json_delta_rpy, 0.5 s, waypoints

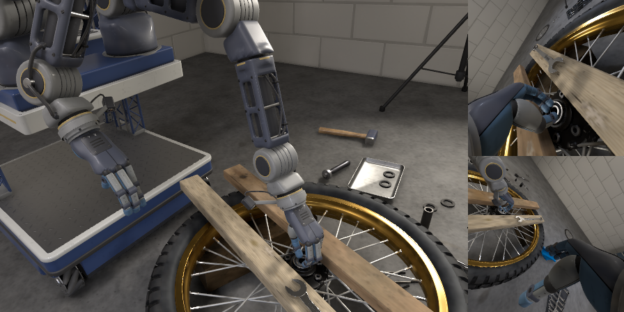R 572 -192 428, 0 0 -100, 100 0 0, 81, tips 13 -10 103, 18 89 104, 3 90 105, -11 90 102. L 799 51 202, 1 0 -100, -95 31 -1, 10, tips 13 -30 102, 19 -54 104, 5 -51 103, -8 -34 51. Camera 1056 -425 775, -58 64 -50, 77 64 -7

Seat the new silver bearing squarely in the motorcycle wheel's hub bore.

{"right": {"position": {"x": -0.2, "y": -0.1, "z": 0.7}, "rotation": {"roll": 0.0, "pitch": -0.1, "yaw": 0.0}}, "left": {"position": {"x": -7.3, "y": 1.6, "z": 58.4}, "rotation": {"roll": 0.3, "pitch": 0.4, "yaw": -0.1}, "grip": 0.69, "thumb": {"thumb_x": 0.0, "thumb_y": 25.2, "thumb_z": 2.6}, "index": {"index_x": 1.0, "index_y": -19.6, "index_z": 0.8}, "middle": {"middle_x": 0.1, "middle_y": -22.5, "middle_z": 2.0}, "ring": {"ring_x": 0.0, "ring_y": 0.0, "ring_z": 4.6}}}
